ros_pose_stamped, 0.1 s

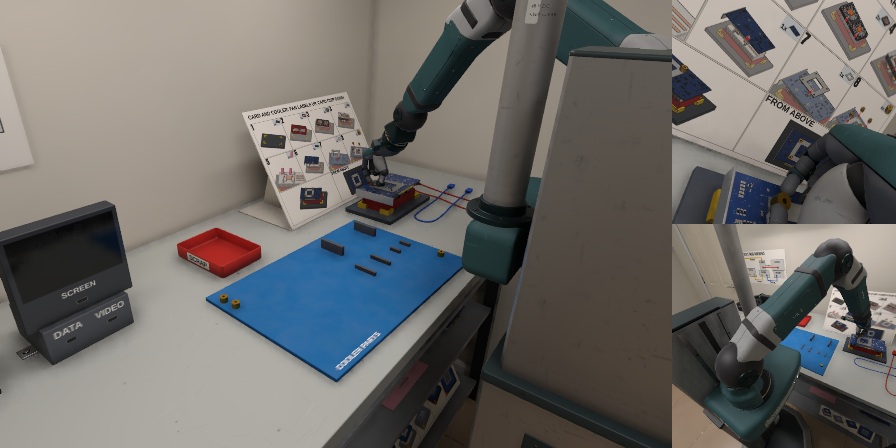R 323 612 67, 0 0 -100, 42 91 0, 5, tips 19 32 106, 18 61 109, 6 45 69. Base. Camera -625 25 478, 72 54 -43, 60 -80 2
pose: {position: {x: 0.3225, y: 0.6116, z: 0.0665}, orientation: {x: -0.214, y: -0.977, z: 0.000, w: 0.001}}
gripper: {position: 0.0052}
thumb: {thumb_x: 0.0191, thumb_y: 0.0325, thumb_z: 0.1059}
index: {index_x: 0.0180, index_y: 0.0607, index_z: 0.1085}
middle: {middle_x: 0.0064, middle_y: 0.0447, middle_z: 0.0691}
base: {forward: 0.0000, left: 0.0000, turn_left: 0.000}

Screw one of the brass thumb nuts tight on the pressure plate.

pose: {position: {x: 0.3228, y: 0.6116, z: 0.0666}, orientation: {x: -0.214, y: -0.977, z: 0.000, w: 0.000}}
gripper: {position: 0.0061}
thumb: {thumb_x: 0.0125, thumb_y: 0.0326, thumb_z: 0.1054}
index: {index_x: 0.0246, index_y: 0.0611, index_z: 0.1079}
middle: {middle_x: 0.0064, middle_y: 0.0447, middle_z: 0.0683}
base: {forward: -0.0001, left: 0.0000, turn_left: 0.000}
